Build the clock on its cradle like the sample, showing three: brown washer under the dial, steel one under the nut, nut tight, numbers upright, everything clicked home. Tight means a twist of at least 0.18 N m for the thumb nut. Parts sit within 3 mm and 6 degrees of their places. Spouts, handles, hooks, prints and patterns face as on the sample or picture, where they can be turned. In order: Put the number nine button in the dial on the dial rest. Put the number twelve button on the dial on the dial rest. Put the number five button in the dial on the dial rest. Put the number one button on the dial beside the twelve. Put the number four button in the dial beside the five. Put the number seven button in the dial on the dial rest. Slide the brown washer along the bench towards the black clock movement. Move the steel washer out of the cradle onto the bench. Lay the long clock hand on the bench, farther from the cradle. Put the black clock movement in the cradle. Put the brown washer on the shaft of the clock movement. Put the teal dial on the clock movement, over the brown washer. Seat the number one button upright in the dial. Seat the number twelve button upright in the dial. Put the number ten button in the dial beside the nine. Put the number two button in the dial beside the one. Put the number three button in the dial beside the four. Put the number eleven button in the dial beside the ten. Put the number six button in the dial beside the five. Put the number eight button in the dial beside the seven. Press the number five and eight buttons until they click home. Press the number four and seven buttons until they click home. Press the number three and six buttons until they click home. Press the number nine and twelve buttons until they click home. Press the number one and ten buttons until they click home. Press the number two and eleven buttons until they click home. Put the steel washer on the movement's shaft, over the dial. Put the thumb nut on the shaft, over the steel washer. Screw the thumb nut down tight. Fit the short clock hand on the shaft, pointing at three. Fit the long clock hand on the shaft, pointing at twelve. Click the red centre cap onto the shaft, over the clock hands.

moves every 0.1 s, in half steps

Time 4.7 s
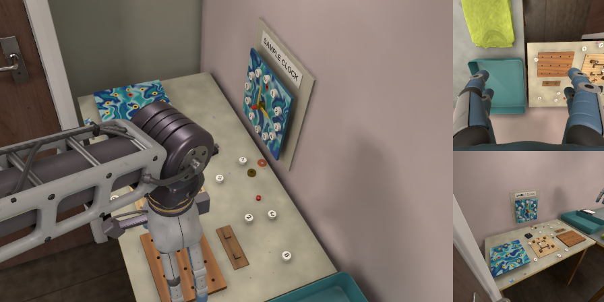C546 R496647333501600500460501592126t518426647i518574647m482574647r482426647e433564266

hold
B500503500
B500509500
B500519500
B500529500
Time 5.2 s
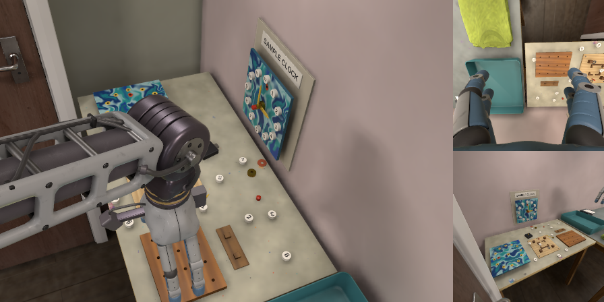C546 R494647337501600500460501592126t518426647i518574647m482574647r482426647e431564269

B500539500
B500547500
B500555500
B500562500
B500567500
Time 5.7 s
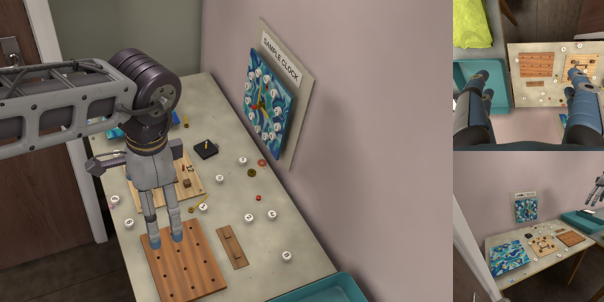C546 R485647358501600500460501592126t518426647i518574647m482574647r482426647e422564291

B500571500
B500574500
B500576500
B501576500
B501574500
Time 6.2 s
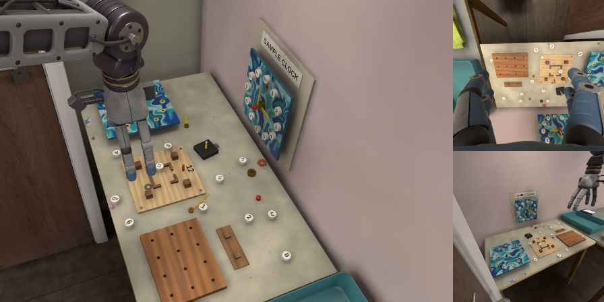C546 R469647396501600500460501592126t518426647i518574647m482574647r482426647e407564325

B500572500
B499568500
B500563500
B501557500
B500549500
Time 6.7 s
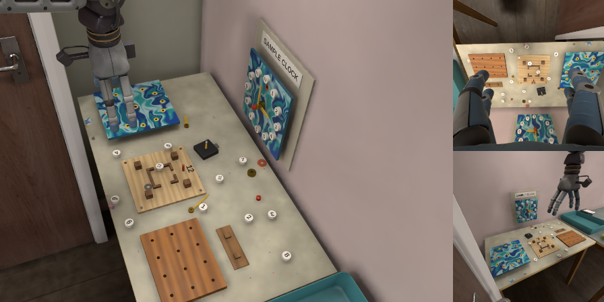C546 R456647425501600499460501592126t518426647i518574647m482574647r482426647e394564355

B500541500
B500532500
B500522500
B500512500
hold
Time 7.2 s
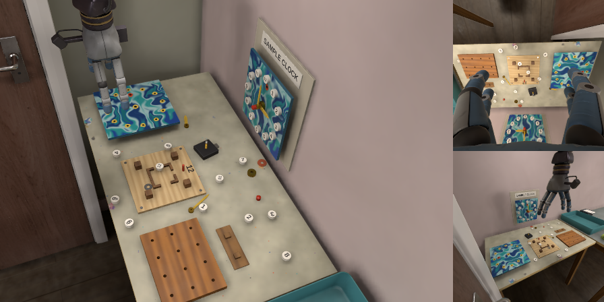C546 R451647436501600499460501592126t518426647i518574647m482574647r482426647e388564369

hold
hold
hold
hold
R501512496500504500500t500503500i500497500m500497500r500503500
R501524492500508500500t500507500i500493500m500493500r500507500
